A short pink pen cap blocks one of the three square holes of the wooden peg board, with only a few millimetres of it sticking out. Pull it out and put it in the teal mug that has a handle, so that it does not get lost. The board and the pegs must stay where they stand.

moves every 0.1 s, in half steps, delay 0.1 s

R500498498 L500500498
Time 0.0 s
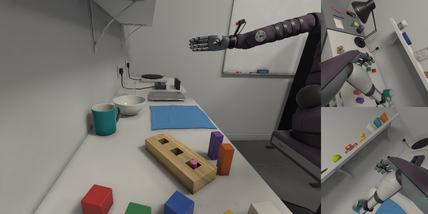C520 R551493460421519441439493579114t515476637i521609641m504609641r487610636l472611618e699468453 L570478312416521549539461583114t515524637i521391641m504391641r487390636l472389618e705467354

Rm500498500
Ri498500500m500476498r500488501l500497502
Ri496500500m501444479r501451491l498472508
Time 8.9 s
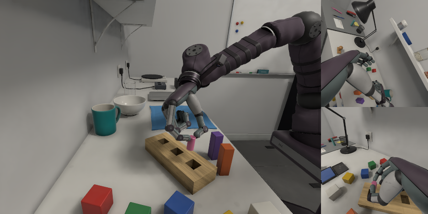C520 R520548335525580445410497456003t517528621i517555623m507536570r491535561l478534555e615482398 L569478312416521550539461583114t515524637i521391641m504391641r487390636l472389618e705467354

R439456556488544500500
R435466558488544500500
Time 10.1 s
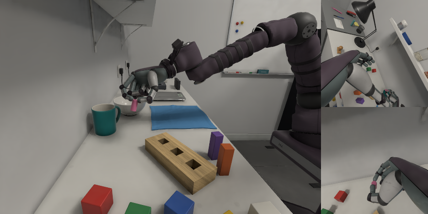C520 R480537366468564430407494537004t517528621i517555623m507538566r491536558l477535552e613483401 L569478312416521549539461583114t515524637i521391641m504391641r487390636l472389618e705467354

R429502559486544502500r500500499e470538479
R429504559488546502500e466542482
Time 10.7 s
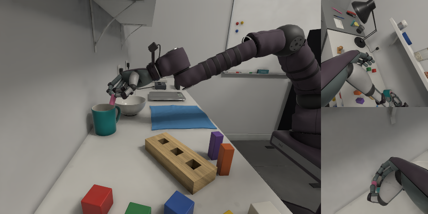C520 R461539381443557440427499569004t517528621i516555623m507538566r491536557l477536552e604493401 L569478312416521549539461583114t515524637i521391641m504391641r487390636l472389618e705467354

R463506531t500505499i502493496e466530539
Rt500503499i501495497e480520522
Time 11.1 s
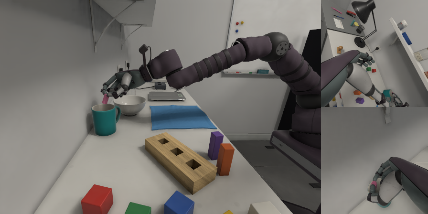C520 R456540385441556442430500571004t517528622i517555623m507537566r491536558l477535553e600496406 L569478312416521549539461583114t515524637i521391641m504391641r487390636l472389618e705467354

R502498500m500499503r500499503
Ri501496498m500500502l500499502
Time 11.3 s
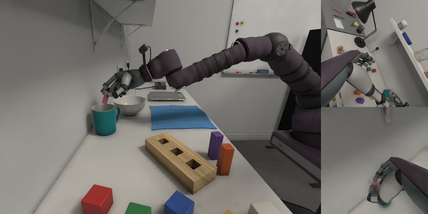C520 R456540385441556442430500571004t517527622i517555623m507537568r491535560l478535554e600496406 L569478312416521549539461583114t515524637i521391641m504391641r487390636l472389618e705467354

R500500502
R497512505
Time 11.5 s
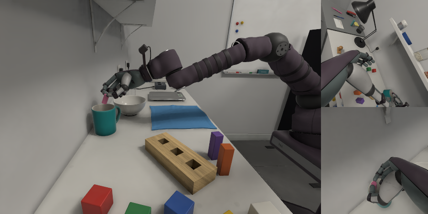C520 R455540385441556442430500572004t517527622i517555623m507537570r491535561l478534555e600497406 L569478312416521549539461583114t515524637i521391641m504391641r487390636l472389618e705467354

R491526508
R491534508
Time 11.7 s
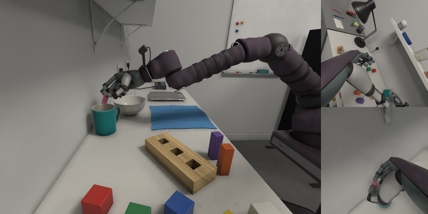C520 R455541386441556442430500572004t517527622i517555623m507537570r491535561l478534555e599497405 L569478312416521549539461583114t515524637i521391641m504391641r487390636l472389618e705467354

R493536507
R497530505
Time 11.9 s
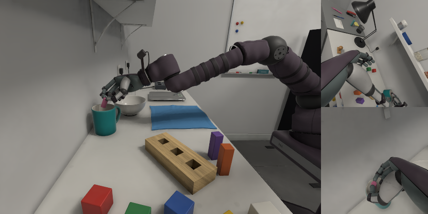C520 R454545387441556442430500572004t517527622i517555623m507537570r491535561l478534555e598500403 L569478312416521549539461583114t515524637i521391641m504391641r487390636l472389618e705467354

R500524500
R500514500
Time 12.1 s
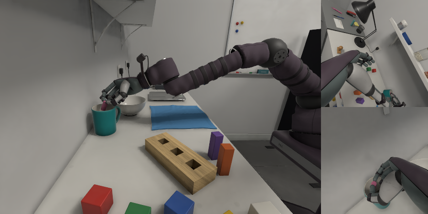C520 R454547387441556442430500571004t517527622i517555623m507537570r491535561l478534555e598501402 L569478312416521549539461583114t515524637i521391641m504391641r487390636l472389618e705467354

hold
hold
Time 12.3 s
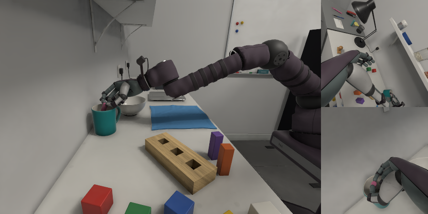C520 R453549387441556442430500572004t517527622i517555623m507537570r491535561l478534555e597502401 L569478312416521549539461583114t515524637i521391641m504391641r487390636l472389618e705467354

hold
Ri500497499m500500501r500500501
R504496499t500501500i500499500
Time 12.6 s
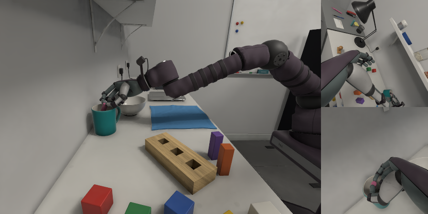C520 R453549387441556442430500572004t517527622i517555623m507537570r491535561l478534555e597503400 L569478312416521549539461583114t515524637i521391641m504391641r487390636l472389618e705467354

Rt500499500i500501500m500500499r500500499
Rt500496500i500503499m500500499r500500499
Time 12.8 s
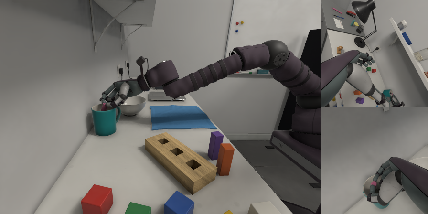C520 R453549387441556442430500572004t517527622i516555623m507537570r491535562l478534555e597503400 L569478312416521549539461583114t515524637i521391641m504391641r487390636l472389618e705467354

R502496500t499491500i499510499m500499502r500499502l500499502
R502494502t499484503i499521505m500499506r500498506l500499504
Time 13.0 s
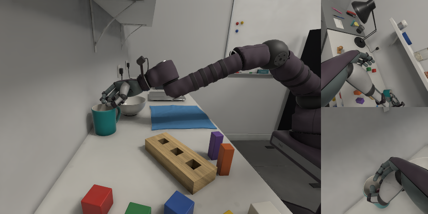C520 R453548387441556442430500572006t517526622i517556623m507537569r491535561l478534555e597502400 L569478312416521549539461583114t515524637i521391641m504391641r487390636l472389618e705467354

R505480503t496484508i499519509m500499507r500498506l500499505
R507462507t497489506i499513507m500499506r500499505l500499504
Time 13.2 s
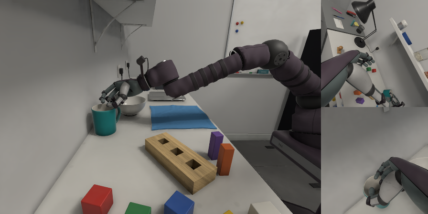C520 R453548387441556442430500571025t516513625i515572626m507535574r491533565l478533558e597502401 L569478312416521549539461583114t515524637i521391641m504391641r487390636l472389618e705467354

R520440519m500500504r500500503l500499503
R532426533t500497502r500500502
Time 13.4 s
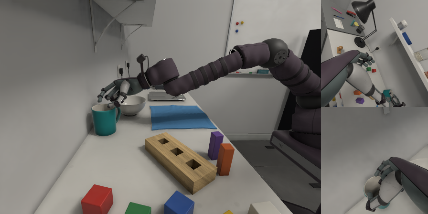C520 R454546387441556442430500572034t513507629i515578631m507535577r491532567l478532561e598501402 L569478312416521549539461583114t515524637i521391641m504391641r487390636l472389618e705467354

R545422547m500500501
R555428555t500499501r500500501
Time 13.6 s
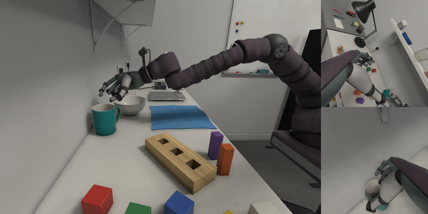C520 R456540389440556442430500572037t513505630i515579631m507535579r491532569l478532562e600496406 L569478312416521550539461583114t515524637i521391641m504391641r487390636l472389618e705467354

R560438560t501500500
R560450560
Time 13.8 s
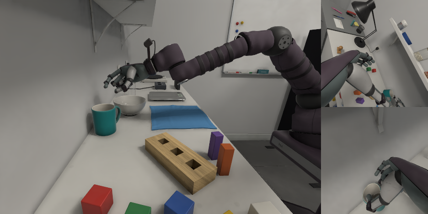C520 R461532395440556442430500572038t513504631i515580631m507535579r491532570l478532562e607487411 L569478312416521550539461583114t515524637i521391641m504391641r487390636l472389618e705467354

R552462552
R540474540
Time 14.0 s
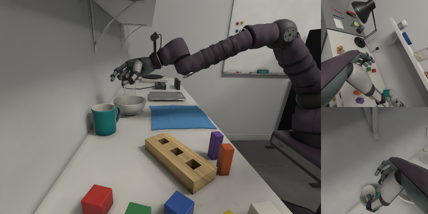C520 R465529399440556442430500572038t514505631i515580631m507535579r491532570l478532562e609484412 L569478312416521550539461583114t515524637i521391641m504391641r487390636l472389618e705467354

R524484522m500500501
hold
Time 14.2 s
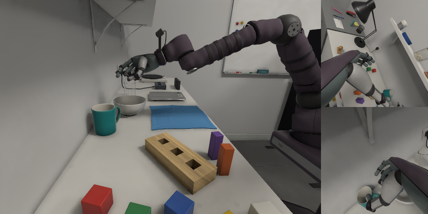C520 R469526403441556442430500572038t515505631i515580631m507535579r491532570l478532562e613480414 L569478312416521550539461583114t515524637i521391641m504391641r487390636l472389618e705467354

R505498503
hold
